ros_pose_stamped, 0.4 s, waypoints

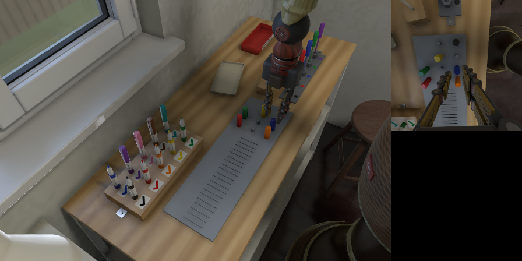R 421 -193 84, 0 0 -100, -94 35 0, 28. Camera 463 476 755, 19 -63 -76, -97 -23 -6
pose: {position: {x: 0.4214, y: -0.1934, z: 0.0837}, orientation: {x: 0.570, y: -0.821, z: -0.001, w: 0.001}}
gripper: {position: 0.0275}

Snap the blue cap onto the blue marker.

pose: {position: {x: 0.4200, y: -0.1916, z: 0.0471}, orientation: {x: 0.570, y: -0.822, z: -0.001, w: 0.001}}
